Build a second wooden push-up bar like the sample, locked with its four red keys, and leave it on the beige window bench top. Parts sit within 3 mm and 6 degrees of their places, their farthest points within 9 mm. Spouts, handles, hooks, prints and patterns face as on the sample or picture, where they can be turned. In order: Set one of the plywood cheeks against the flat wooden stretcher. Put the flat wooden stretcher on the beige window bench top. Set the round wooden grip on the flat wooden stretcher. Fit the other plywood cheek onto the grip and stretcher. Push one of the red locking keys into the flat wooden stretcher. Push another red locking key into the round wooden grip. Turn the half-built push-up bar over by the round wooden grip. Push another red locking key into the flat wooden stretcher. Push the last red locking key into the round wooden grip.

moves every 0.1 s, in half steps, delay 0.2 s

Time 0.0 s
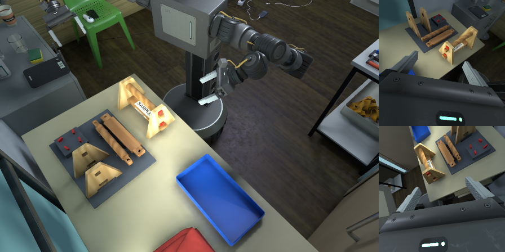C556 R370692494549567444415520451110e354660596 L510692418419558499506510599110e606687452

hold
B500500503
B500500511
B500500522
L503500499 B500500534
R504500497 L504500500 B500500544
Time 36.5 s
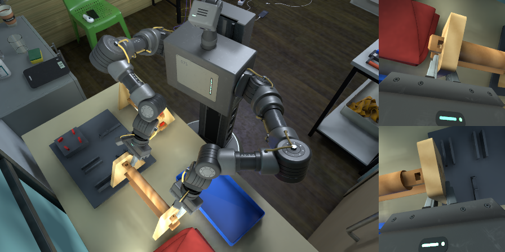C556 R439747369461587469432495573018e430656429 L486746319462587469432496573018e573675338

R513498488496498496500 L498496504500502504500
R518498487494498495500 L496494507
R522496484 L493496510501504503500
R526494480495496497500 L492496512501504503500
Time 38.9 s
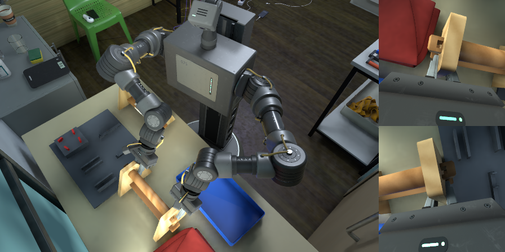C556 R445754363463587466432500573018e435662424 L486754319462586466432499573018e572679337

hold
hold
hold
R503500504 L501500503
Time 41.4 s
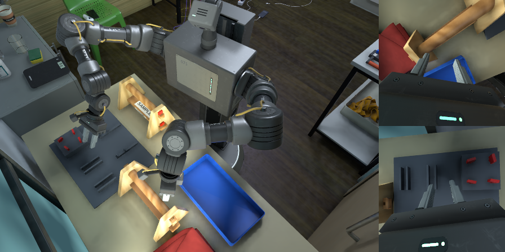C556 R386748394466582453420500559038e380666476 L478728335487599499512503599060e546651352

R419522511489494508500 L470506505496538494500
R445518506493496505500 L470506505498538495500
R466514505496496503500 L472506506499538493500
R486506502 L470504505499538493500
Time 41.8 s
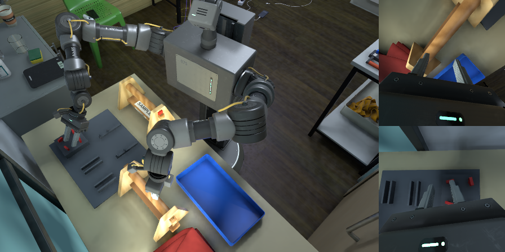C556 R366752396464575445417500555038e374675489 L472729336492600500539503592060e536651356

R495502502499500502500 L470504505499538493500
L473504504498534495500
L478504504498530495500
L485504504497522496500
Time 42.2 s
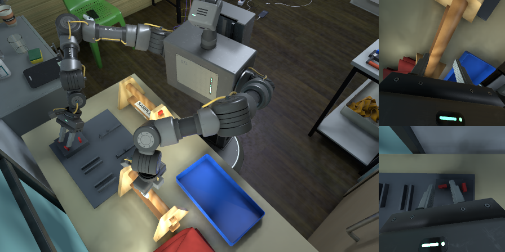C556 R363753396463574444416500554038e373676490 L465730337497600501563501578060e525651361

L490502502499512497500
L496500500500506500500
hold
hold
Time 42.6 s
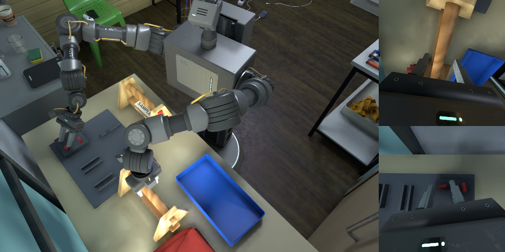C556 R363753396463574444416499554038e373676490 L462731338500600500573500569060e521651364

hold
hold
R501512498 L500518500
R503522499 L500536500
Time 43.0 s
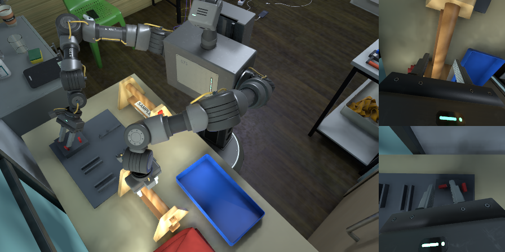C556 R363753396463574444416500554038e373676490 L462731338499600500573500568060e521651364

R503528499499502497500e493532496 L501554498
R501528498e492534498 L501558498501498498500
R500526500 L500550500
R501518498 L500534500
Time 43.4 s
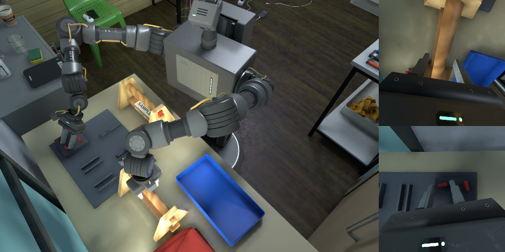C556 R364758396464575444417501555038e372681490 L462740338500600500573500568060e521656360

R502510501
R502502501 L502504501
hold
R500498500500502500462 L500500500500500500460
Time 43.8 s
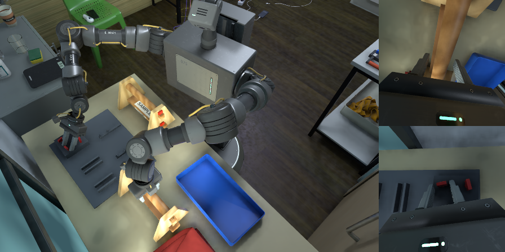C556 R364761396464574444416501555038e371683489 L462745338500600500573499569060e520659359

L500500500500500500460
L500500500500500500460
L500498500500500500460
L500498500500500500460
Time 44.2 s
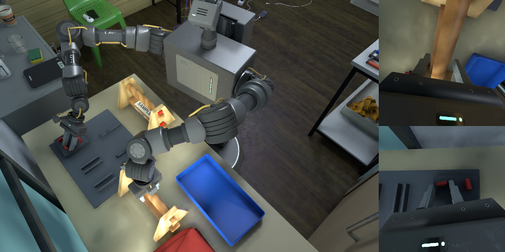C556 R364761396463574444417501556023e372683489 L462745338500600501573499569042e520659359

L502498501500500500490
L502500501500500500490
R500494500500508500500 L500500500500500500490
R500486500500516500500 L500502500
R501472498499516502500
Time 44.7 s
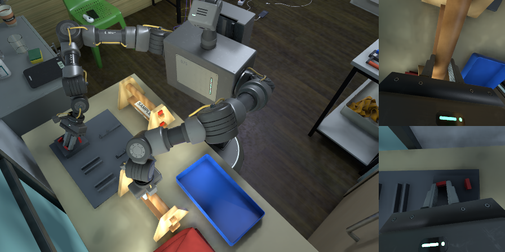C556 R364760396463575444417501556023e372682488 L462745338500600501573499569032e520659359

R501462498502512501500
R500456500
R502456501500500500500
R510472498500494500500
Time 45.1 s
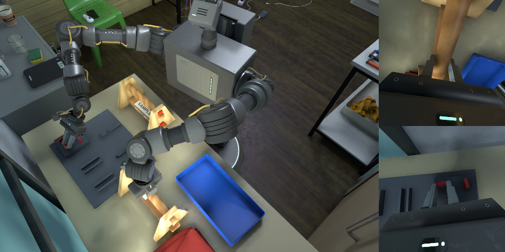C556 R364754396457575449423500564023e374677485 L462745338500600501573499569032e520659359

R520486492500486500500
R534494486500478500500
R543494481500470500500
R550496480500464500500e498500513
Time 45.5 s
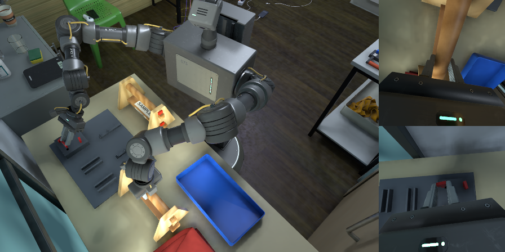C556 R367749395461575446419500559023e374676487 L462745338500600501573499569032e520659359

R557494480498462499500
R560492479498460499500
R560492479500460500500
R560494479500460500500
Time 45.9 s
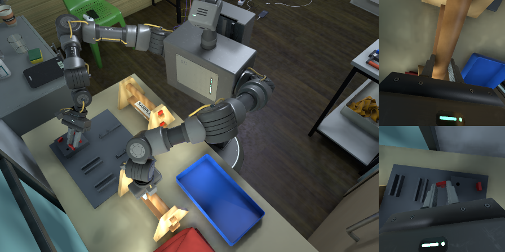C556 R377748391475574438407500537023e373676489 L462745338500600501573499569032e520659359

R559496480500462500500
R559496480500462500500
R559496480501460498500
R558496482501460498500e502500487
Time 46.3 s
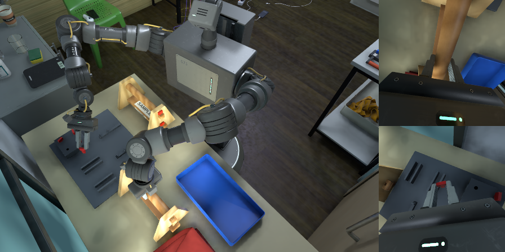C556 R388747387491574434401500513023e373677489 L462745338500600501573499569032e520659359

R558498482498460499500e504498484
R558500482498462499500
R558502482500462500500
R557500484500460500500
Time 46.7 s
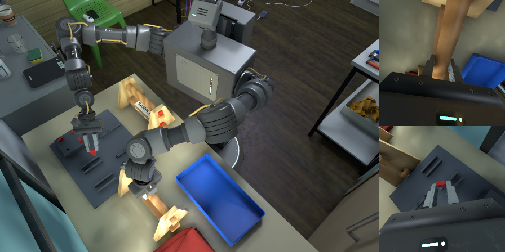C556 R400746383510574434401500485023e373677486 L462745338500600501573499569032e520659359

R559502485500460500500
R559502485500460500500
R560502483500462500500
R563504478500464500500
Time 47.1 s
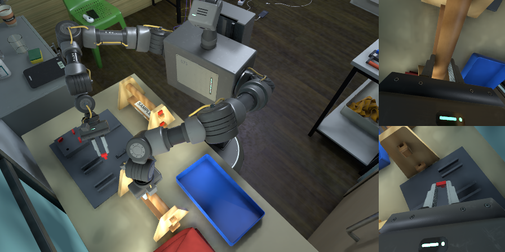C556 R412746380528574439409500458023e375678480 L462745338500600500573499569032e520659359

R564508470500468500500
R560510461500478500500
R553512457500488500500e528502440
R540512464
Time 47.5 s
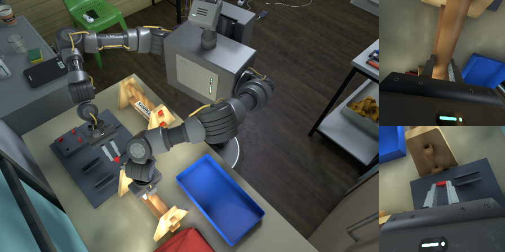C556 R425747375543574449423500436023e378679470 L462745338500600500573499569032e520659359

R526508475
R512504486
hold
hold
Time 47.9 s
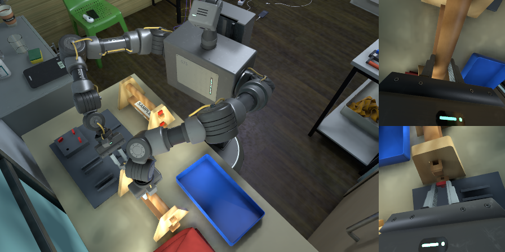C556 R435750368546574451427500432023e383680459 L462745338500600500573499569032e520659359

hold
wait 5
R509504491
R515508483
R519508480
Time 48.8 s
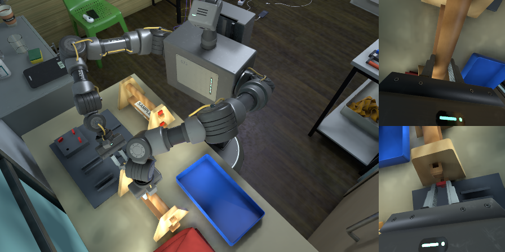C556 R435750367546574451427500432023e384680459 L462745338500600500573499569032e520659359

R515506483
R513504488
R509504491
R504506496
